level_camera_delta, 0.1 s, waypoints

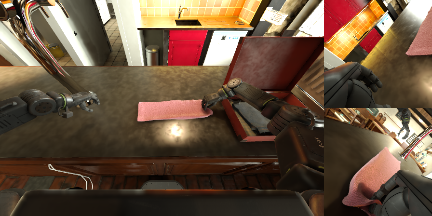R 273 539 419, -17 98 -2, -98 -17 -11, 0, tips 13 31 103, 18 41 105, 3 39 105, -11 39 102, -24 40 92. L -340 423 340, 7 98 16, -41 18 -90, 32, tips 13 -17 105, 17 -62 105, 3 -62 105, -10 -62 102, -23 -64 92. Base. Head 0 52. Camera 556, 0 79 62, 100 0 0

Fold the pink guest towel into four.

R502499498500501500505t500491501i500518502m500521502r500524501l499524501 L501500501499499500501t500501500i500500500m500500500l500500500 B500499500
